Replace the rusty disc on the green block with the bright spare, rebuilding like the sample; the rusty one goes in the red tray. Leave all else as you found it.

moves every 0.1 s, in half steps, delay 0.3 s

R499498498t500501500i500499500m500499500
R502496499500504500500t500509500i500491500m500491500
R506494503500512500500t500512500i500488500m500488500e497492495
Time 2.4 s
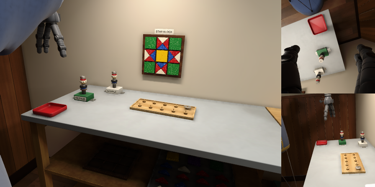C517 R404513455500600500423500564152t500408677i515590678m485590678e485411381

R511492508500518500500t500511499i500489499m500489499e492480486
R517494511500518500500t500508499i500490499m500490499e491476482
R521498514500518500500t500506500i500489500m500489500e492476481
R525500514500518500500t500506500i500488500m500488500e498486488
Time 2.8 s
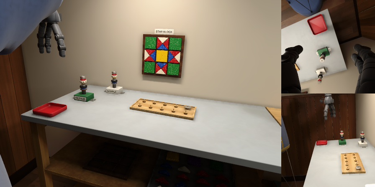C517 R405513455500600500427500568138t500419677i515579679m485579679e485411381

R525502514500518500500t500506500i500488500m500488500
R524504515502518499500t500507500i500488500m500488500
R525504516502518499500t500508500i500488500m500488500
R524506515500518500500t500509500i500488500m500488500
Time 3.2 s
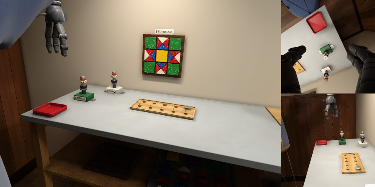C517 R410512458500600500437500578115t500428677i515565678m485565678e483406377

R523506513500518500500t500509500i500488500m500488500
R523508513500518500500t500509500i500488500m500488500
R521510514500518500500t500510500i500488500m500488500
R521512514500518500500t500510500i500488500m500488500
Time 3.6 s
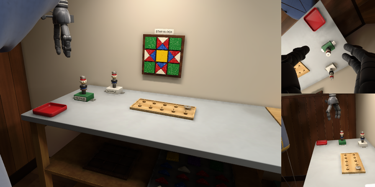C517 R415514462500600500448500585091t500438677i515551678m485551678e486408378

R521512514502518499500t500511500i500488500m500488500
R521512514501518497500t500512500i500488500m500488500e506510506
R520516512499518498500t500512500i500490500m500489500
R517516511500518500500t500512500i500495500m500495500
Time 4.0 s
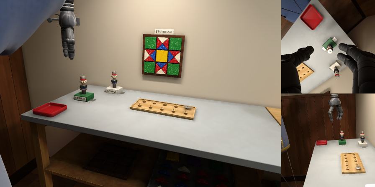C517 R420517465500600500460500592064t500450677i515536678m485536678e489412380

R516518509500518500500t500512500i500496500m500497500
R516518509502518499500t500512500i500498500
R515522510502518499500t500507498i500492498m500492498
R514522509500518500500t500503500i500499500m500499500
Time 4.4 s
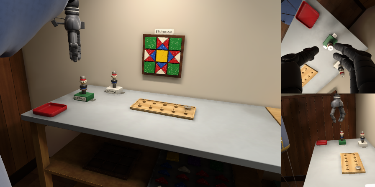C517 R424520468500600500473500596038t500465677i515525678m485525678e491414382

R511522508500518500500t500507498i500496499m500496499
R510524506500518500500t500514495i500492497m500491497
R507526505500518500500t500500501i500503501m500502501
R506528503502518499500e506518511
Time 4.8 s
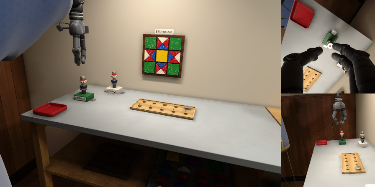C517 R428525471500600500486500599025t500474676i515521677m485521677e494419384

R504528503502518499500m500507502e506520511
R503528501500518500500
R502524499500514500500t500499500
R502520499500510500500
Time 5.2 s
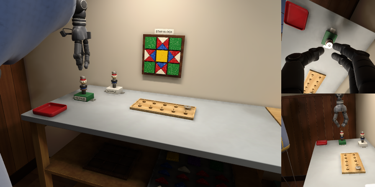C517 R430531472500600500499500600023t500477676i515522678m485522678e496423386

R499512498500506500500
hold
hold
hold
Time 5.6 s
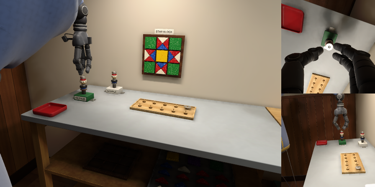C517 R430537472500600500509500600026t500475677i515523678m485524678e498427388

R497498499
hold
R496496497
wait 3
R498504501500510500500
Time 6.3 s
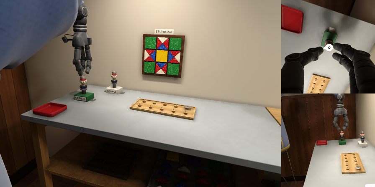C517 R430537472500600500509500600026t500475677i515523678m485524678e498428389

R498510501500518500500
R497518499500520500500
R497520499502516499500
R497520499502510499500
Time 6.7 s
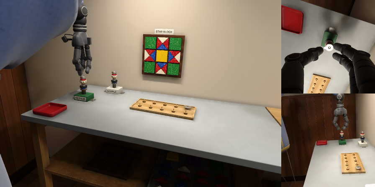C517 R430537472500600500512500599026t500475677i515523678m485524678e498429389

R499516498
R499512498
R499508498
hold
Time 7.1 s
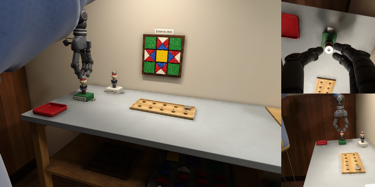C517 R430541472500600500523500597026t500475677i515523678m485524678e500433391

hold
hold
hold
Rt500504500i500495500m500495500
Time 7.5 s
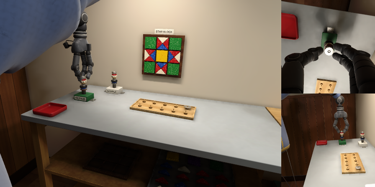C517 R430544472500600500524500597026t500475677i515523678m485524678e500434391

Rt500505500
Rt500505500i500494500m500495500
Rt500505500i500494500m500495500
Rt500501500i500499500m500495500
Ri500500499m500498500
Rt500512495i500489496m500492497
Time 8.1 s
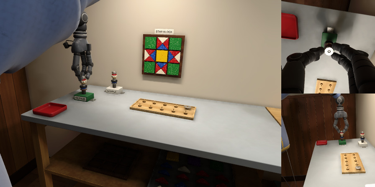C517 R430544472500600500524500597018t500479677i515520679m485519678e500434391

Rt500523489i500480492m500484492
Rt500523489m500483492
R497496499500498500500t500522490
R497496499500494500500m500486495e493492499
R497496499500488500500e493492499
